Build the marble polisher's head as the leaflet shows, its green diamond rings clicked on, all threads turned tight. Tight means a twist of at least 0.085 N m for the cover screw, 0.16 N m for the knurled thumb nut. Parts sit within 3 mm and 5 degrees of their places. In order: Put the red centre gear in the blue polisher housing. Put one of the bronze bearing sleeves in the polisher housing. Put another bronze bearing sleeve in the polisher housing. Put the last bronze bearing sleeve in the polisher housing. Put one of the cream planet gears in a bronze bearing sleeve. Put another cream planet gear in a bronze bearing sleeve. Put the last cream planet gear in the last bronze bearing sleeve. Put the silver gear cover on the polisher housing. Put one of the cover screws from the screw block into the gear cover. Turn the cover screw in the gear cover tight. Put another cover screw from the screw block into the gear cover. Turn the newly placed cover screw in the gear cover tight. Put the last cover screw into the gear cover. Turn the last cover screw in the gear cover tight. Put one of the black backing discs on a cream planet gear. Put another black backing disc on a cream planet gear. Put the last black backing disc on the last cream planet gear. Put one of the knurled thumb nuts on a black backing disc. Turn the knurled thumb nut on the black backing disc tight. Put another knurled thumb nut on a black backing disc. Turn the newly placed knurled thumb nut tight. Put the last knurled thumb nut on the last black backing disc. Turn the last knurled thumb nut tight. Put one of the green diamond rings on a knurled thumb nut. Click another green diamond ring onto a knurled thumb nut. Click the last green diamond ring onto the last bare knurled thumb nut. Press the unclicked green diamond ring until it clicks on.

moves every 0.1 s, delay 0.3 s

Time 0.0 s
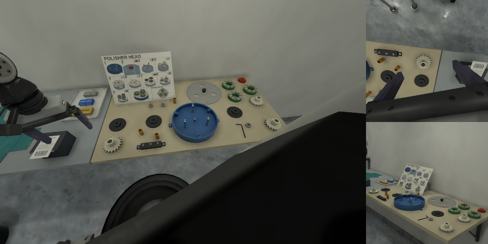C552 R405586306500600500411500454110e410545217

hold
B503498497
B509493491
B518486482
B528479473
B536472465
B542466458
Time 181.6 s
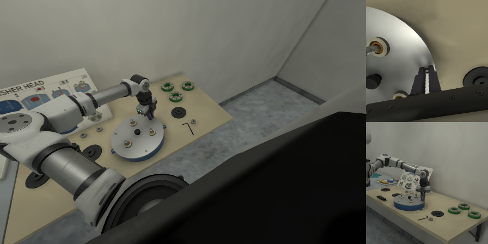C552 R453636364501600500552500586008e411558286

R500500500500557500500
R500500500500556500500
R500500500500556500500
R500500500500556500500
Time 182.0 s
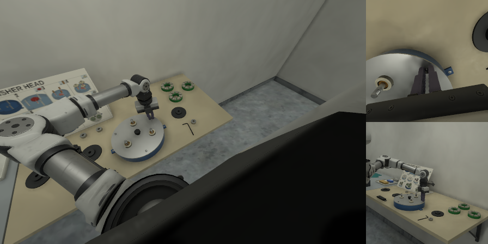C552 R453636364500600500598500520008e410560286

R500500500500556500500
R500500500500557500500e499508500
R500500500500557500500
R500500500500556500500
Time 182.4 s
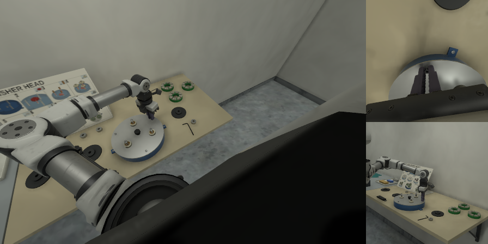C552 R453636364500600500581500441008e410563286

R500500500500556500500
R500500500500556500500
R500500500500556500500
R500500500500557500500
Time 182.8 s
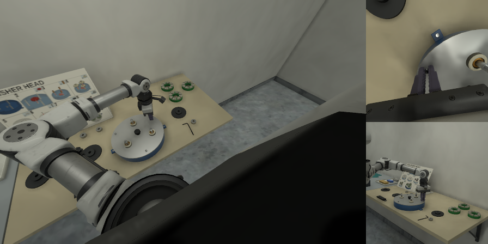C552 R453636364500600500511500401008e409565286

R500500500500557500500
R500500500500556500500
R500500500501556500500
R500500500501556500500
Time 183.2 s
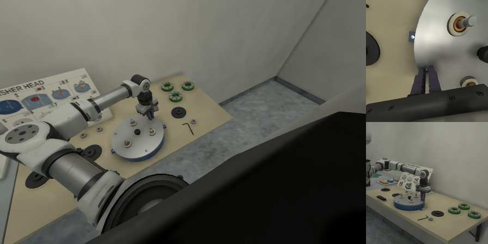C552 R453636364500600500434500425008e409566285

R500500500500556500500
R500500500500544500500
R500500500500522500500
R500500500500506500500
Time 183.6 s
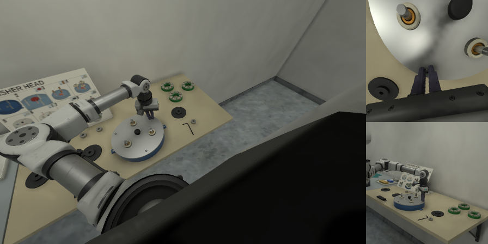C552 R453636364500600501400500497008e409568285

hold
hold
R500500500500500500510
hold
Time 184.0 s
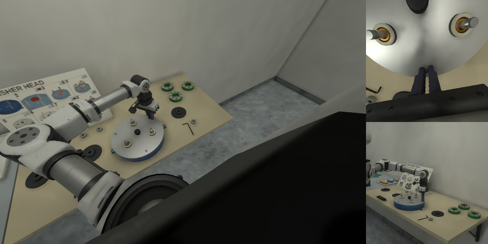C552 R453636364500600500407500537008e409568285

hold
hold
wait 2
R500500500500488500500
R500499500500466500500e500500500
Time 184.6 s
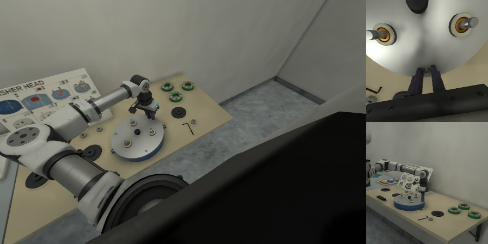C552 R453636364500600500407500537018e409568285

R500499500500450500500
R500499500500444500500
R500500500500443500500
R500500500500444500500
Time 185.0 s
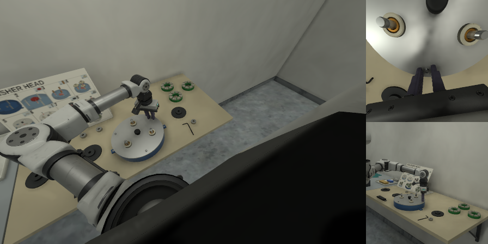C552 R453635364500600501400500505018e409568285

R500500500500444500500
R500500500500443500500
R500500500500443499500
R500500500500444499500e500500500
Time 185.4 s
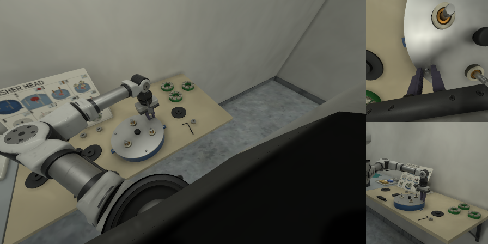C552 R453635364499600500429500430018e409566285

R500500500500444500500
R500500500500444500500
R500500500500444500500
R500500500500443500500
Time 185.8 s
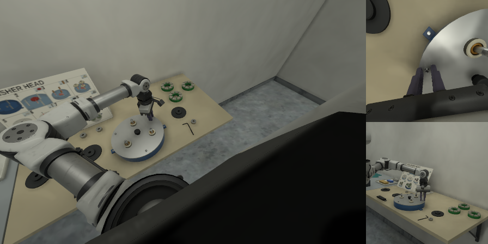C552 R453635364500600500504500400018e409565285

R500500500500443500500
R500500500500444500500
R500500500500444500500
R501500500500444500500
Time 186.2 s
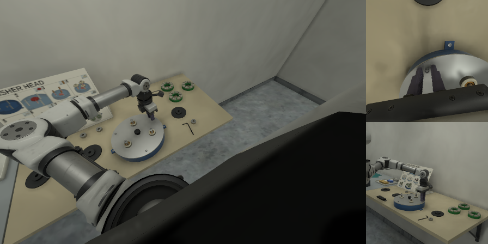C552 R453635364500600500576500435018e410563286

R500500500500444500500
R500500500500444500500
R500500500500443500500e500497499
R500500500500443500500
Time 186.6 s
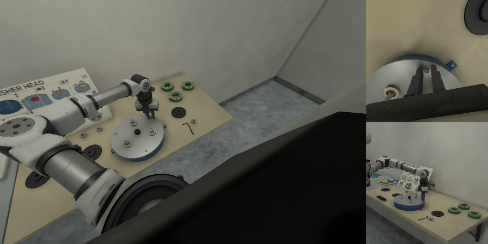C552 R453635364500600499599500512018e410561286

R500500500500444500500
R500500500500444500500
R500500500500444500500
R500500500500444500500
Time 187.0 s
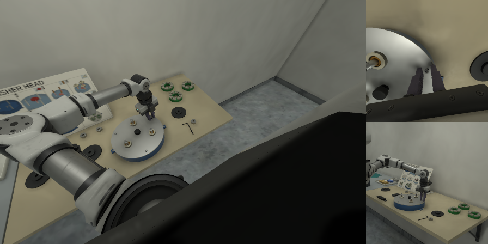C552 R453635364500600500558500582018e410559286

R500500500500443500500
R500500500500443500500
R500500499500456500500
R500500500500478500500
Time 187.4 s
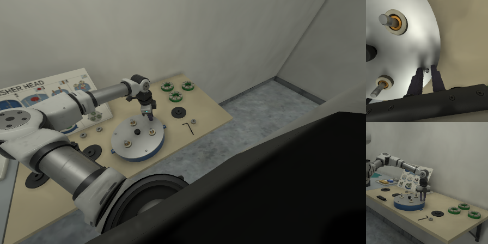C552 R453635364500600500479500598018e411555286

hold
hold
R500500500500501500482
hold
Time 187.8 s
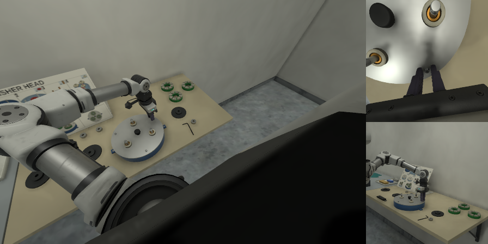C552 R453635364500600501434500575018e412552286

hold
hold
hold
hold
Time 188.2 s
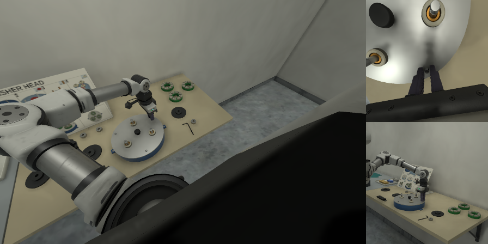C552 R453635364500600501434500576009e412552287

R500500500500512500500
R500500500500534500500
R500500500500550500500
R500500500500555500500
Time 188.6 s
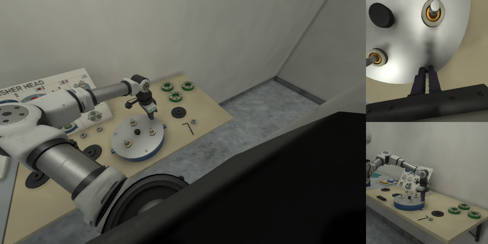C552 R453635364500600501436500577008e412552287

R500500500500556500500
R500500500500556500500
R500500500500557500500e497511499
R500500500500557500500
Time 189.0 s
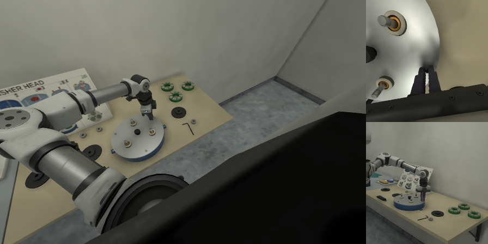C552 R453635364500600500502500600008e411555286

R500500500500556500500
R500500500500556500500
R500500500500556500500
R500500500500556500500
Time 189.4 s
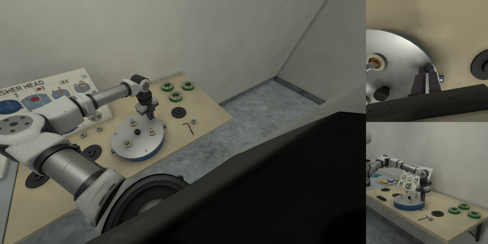C552 R453636364500600500575500566008e410559286

R500500500500556500500
R500500500500557500500
R500500500500557500500
R500500500500556500500
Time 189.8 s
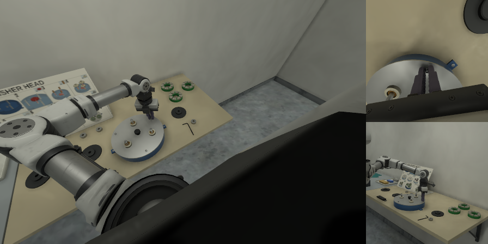C552 R453636364500600500599500490008e410561286

R500500500500556500500
R500500500500556500500
R500500500500557500500
R500500500500557500500
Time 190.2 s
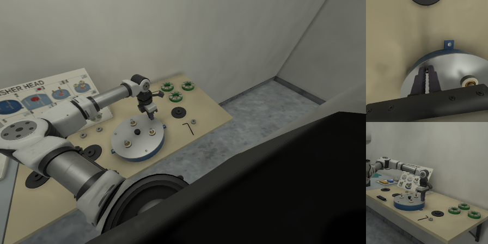C552 R453636364500600499559500420008e410563286

R500500500500556500500
R500500500500556500500
R500500500500556500500e498508498
R500500500500556500500
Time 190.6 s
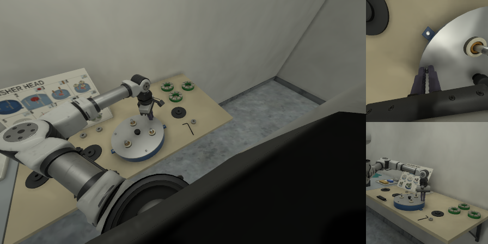C552 R453636364499600500480500402008e409565286

R500500500500557500500
R500500500500557500500
R500500500500556500500
R500500500500556500500
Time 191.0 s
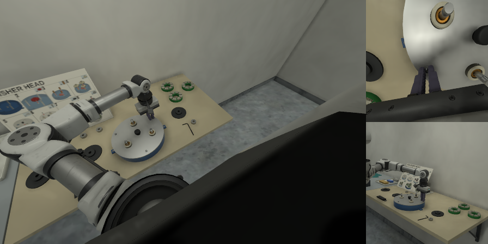C552 R453636364499600500415499448008e409568285

R500500500500544500500
R500500500500522500500
hold
hold
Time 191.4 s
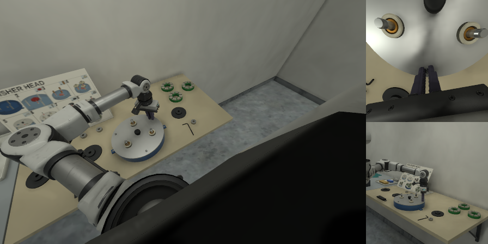C552 R453636364500600500403500526008e409569285

hold
R500500500500500500510
hold
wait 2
R500500500500496500500
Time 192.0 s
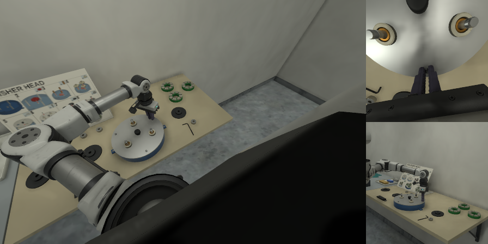C552 R453636364500600500407500536008e409569285

R500500500500477500500
R500499500500456500500
R500499500500446500500
R500499500500444500500
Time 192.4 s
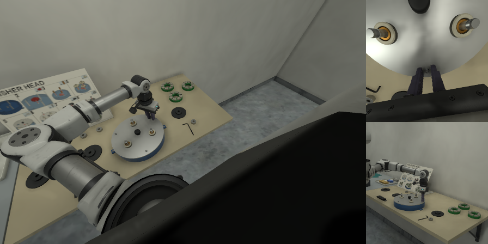C552 R453636364500600500405500531018e409569285

R500500500500444500500
R500500500500444500500
R500500500500444500500e500501500
R500500500500444500500
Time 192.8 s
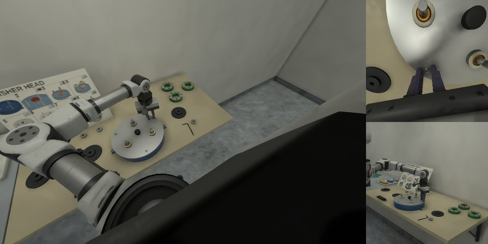C552 R453636364500600500411500455018e409567285

R500501500500443500500
R500500500500443500500
R500500500500444500500
R500500500500444500500
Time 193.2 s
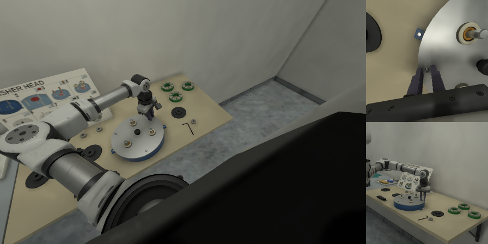C552 R453636364499600500473500404018e409566285

R500500500500444500500
R500500500500444500500
R500500500500444500500
R500500500500443500500
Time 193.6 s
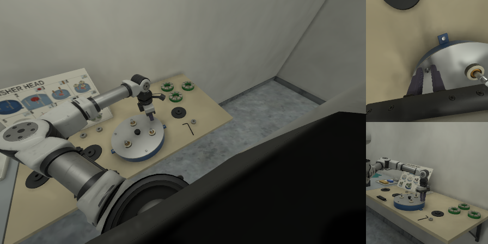C552 R453636364500600499553500415018e409565286

R500500500500443500500
R500500500500444500500
R500500500500444500500
R500500500500444500500
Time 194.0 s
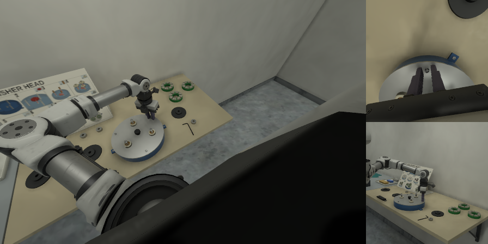C552 R453636364500600499598500482018e410562286

R500500500500444500500
R501500500500444500500
R500500499500444500500
R500500500500443500500e501495500
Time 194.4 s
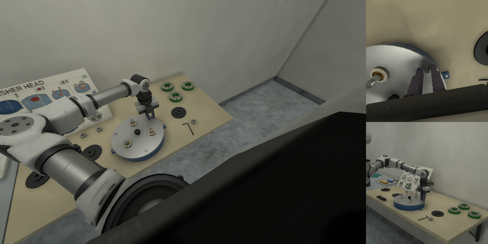C552 R453636364501600500580500560018e410560286

R500500500500443500500
R500500500500444500500
R500500500500444500500
R500500500499447500500
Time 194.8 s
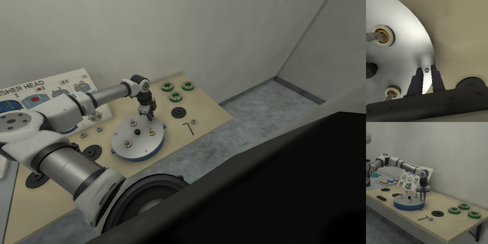C552 R453636364501600500510500600018e411557286

R500500500499467500500
R500499500500488500500
hold
R500500500500500500482
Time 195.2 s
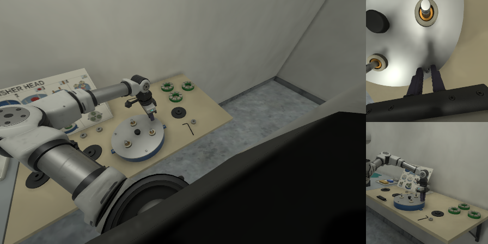C552 R453636364500600500438500578018e412553287

hold
hold
hold
hold
hold
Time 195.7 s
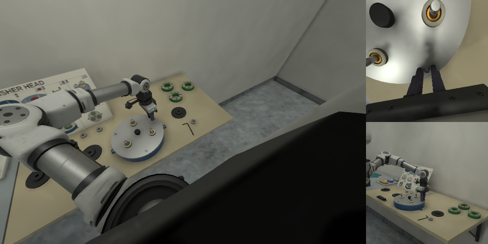C552 R453636364500600500434500576018e412552287

R500500500500504500500
R500500500500523500500
R500500500500543500500
R500500500500554500500
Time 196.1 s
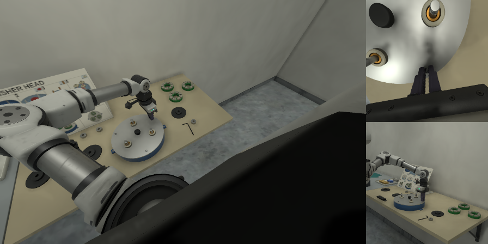C552 R453636364500600500435500576008e412552287

R500500500500556500500
R500500500500556500500
R500500500500556500500
R500500500500557500500e497512499
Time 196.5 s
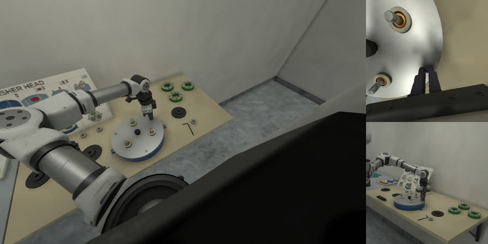C552 R453636364500600500492500600008e412555286

R500500500500557500500
R500500500500556500500
R500500500500556500500
R500500500500556500500
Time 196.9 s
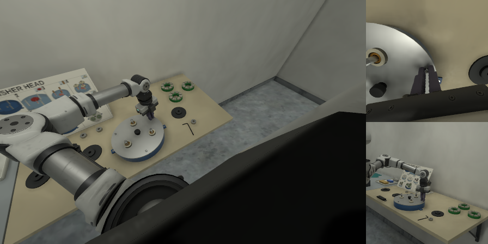C552 R453636364500600500568500573008e410559286

R500500500500556500500
R500500500500556500500
R500500500500557500500
R500500500500557500500
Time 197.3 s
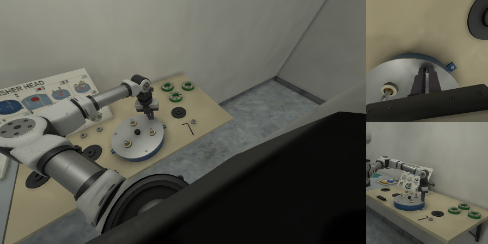C552 R453636364500600500600500500008e410561286

R500500500500556500500
R500500500500556500500
R500500500500556500500
R500500500500556500500
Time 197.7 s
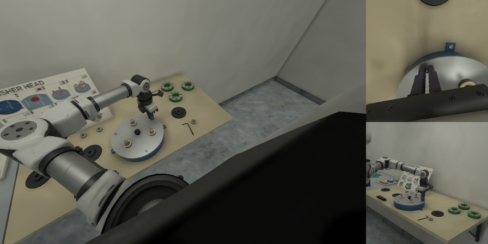C552 R453636364500600500567500426008e409563286

R500500500500557500500e499506499
R500500500500557500500
R500500500500556500500
R500500500500556500500
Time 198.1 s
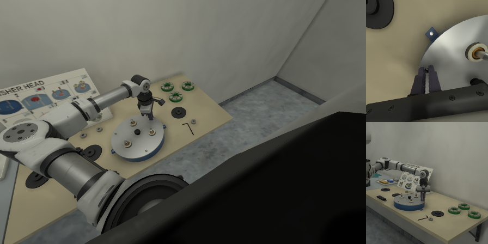C552 R453636364500600500491500400008e409565285

R500500500500556500500
R500500500500556500500
R500500500500557500500
R500500500500557500500
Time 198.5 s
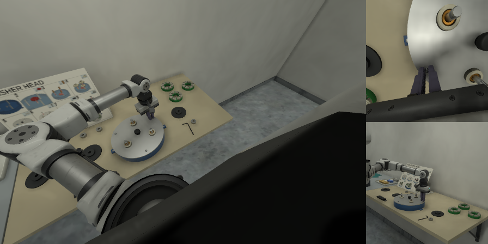C552 R453636364500600500420500439008e409566285

R500500500500553500500
R500500500501533500500
R500500500501512500500
R500500500500502500500
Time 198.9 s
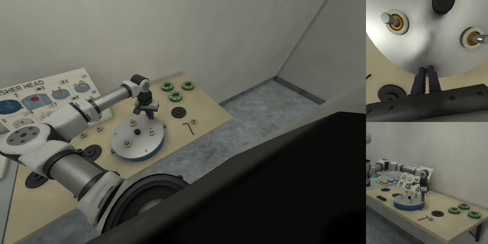C552 R453636364500600500402500517008e409568285

hold
R500500500500500500510
hold
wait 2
R500500500500497500500
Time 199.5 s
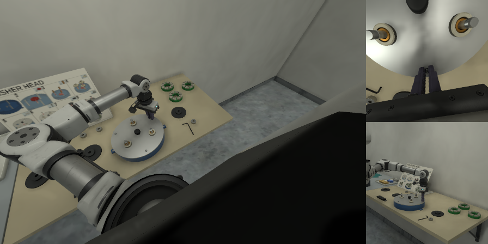C552 R453636364500600500407500537008e409568285

R500500500500479500500
R500500500500459500500
R500500500500449500500e500500500
R500500500500448500500
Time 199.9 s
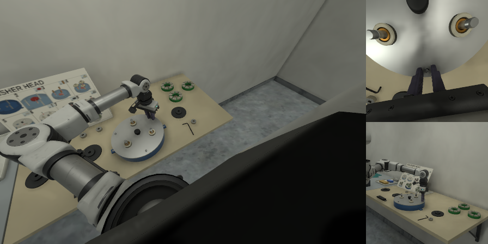C552 R453636364500600500406500535018e409568285

R500501500500448500500
R500500500500448500500
R500500500500447500500
R500500500500447500500
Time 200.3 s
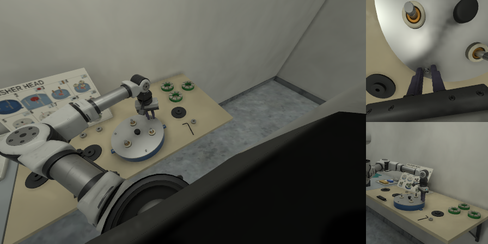C552 R453636364500600500405500469018e409567285

R500500500500448500500
R500500500500448500500
R500500500500448500500
R500500500500448500500
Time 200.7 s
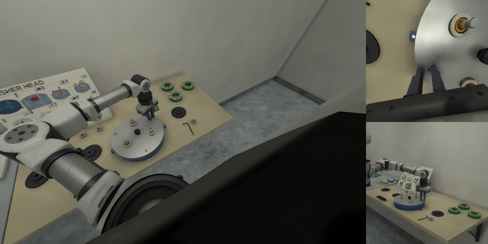C552 R453636364499600500453500412018e409566285

R500500500500447500500e500499500
R500500500500447500500
R500500500501448500500
R500500500501448500500
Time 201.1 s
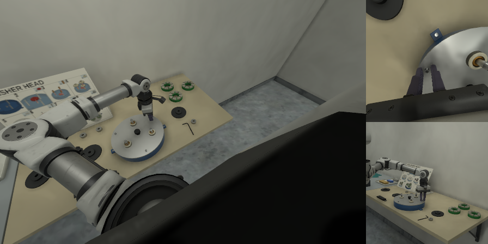C552 R453635364499600499528500404018e409564286

R500500500500448500500
R500500500500448500500
R500500500500447500500
R500500500500447499500
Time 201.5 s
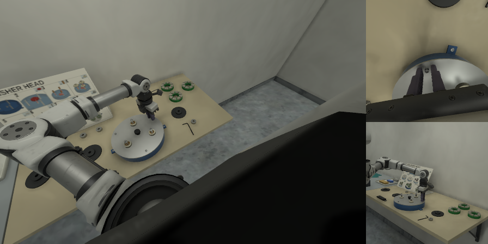C552 R453636364500600500587500450018e409563286

R500500500500448500500
R500500500500448500500
R501500500500448500500
R500500500500448500500e500496499
